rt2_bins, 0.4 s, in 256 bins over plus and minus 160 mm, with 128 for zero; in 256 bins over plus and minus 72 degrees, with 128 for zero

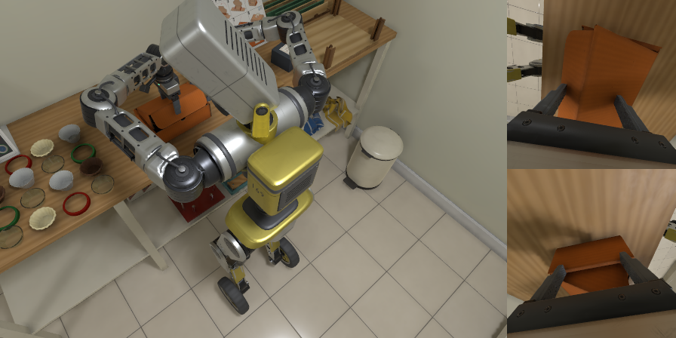R 510 -126 85, 1 36 -93, -100 1 -1, 100. L 481 23 134, 1 1 -100, 100 -3 1, 88. Base. Camera -356 372 1007, 40 -37 -84, -66 -75 2

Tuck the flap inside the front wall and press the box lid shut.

0 128 128 128 128 128 128 23 132 128 126 128 130 128 90 128 128 128
